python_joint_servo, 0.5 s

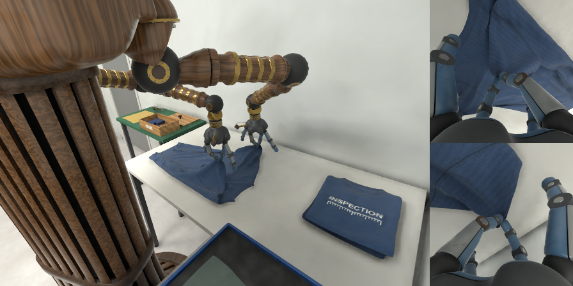R joints 54 85 -119 87 76 -57 67, 725 -423 65, 13 -7 -99, 89 -44 14, 0, tips 0 -8 180, 115 0 177, 0 11 180, -127 0 173. L joints -9 76 -102 93 74 -80 71, 433 -271 126, 0 0 -100, -82 57 0, 0, tips 0 7 179, 115 0 177, -1 -10 181, -115 0 177. Torso joints 440. Base. Camera -422 -579 694, 83 31 -47, 31 -95 -8
right.servo_j([0.941, 1.477, -2.084, 1.523, 1.331, -0.995, 1.173])
right.gripper.move(0.000)
right.move_thumb(0.000, -0.008, 0.180)
right.move_index(0.115, 0.000, 0.177)
right.move_middle(0.000, 0.011, 0.180)
right.move_ring(-0.127, 0.000, 0.173)
left.servo_j([-0.164, 1.320, -1.779, 1.631, 1.298, -1.388, 1.244])
left.gripper.move(0.000)
left.move_thumb(0.000, 0.007, 0.179)
left.move_index(0.115, 0.000, 0.177)
left.move_middle(-0.001, -0.010, 0.181)
left.move_ring(-0.115, 0.000, 0.177)
torso.move(0.440)
base.move(0.000, 0.000, 0.000)

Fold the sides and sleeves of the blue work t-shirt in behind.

right.servo_j([0.942, 1.478, -2.084, 1.525, 1.331, -0.996, 1.174])
right.move_thumb(0.000, 0.019, 0.162)
right.move_index(0.116, 0.000, 0.177)
right.move_middle(0.000, -0.026, 0.153)
right.move_ring(-0.130, 0.000, 0.170)
left.servo_j([-0.200, 1.288, -1.782, 1.474, 1.297, -1.345, 1.202])
left.move_thumb(0.000, -0.018, 0.162)
left.move_index(0.116, 0.000, 0.177)
left.move_middle(0.000, 0.028, 0.152)
left.move_ring(-0.116, 0.000, 0.177)
